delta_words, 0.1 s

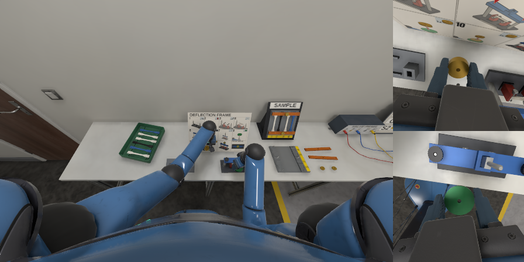R 238 727 281, -4 99 11, 95 0 32, 51. L 68 790 437, 0 100 0, 100 0 1, 34. Base. Head 0 54. Camera 897, 0 81 59, 100 0 0

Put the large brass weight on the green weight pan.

R left 1 tipaway 0 close 10 L left 1 tipaway 0 close 34 B497471501
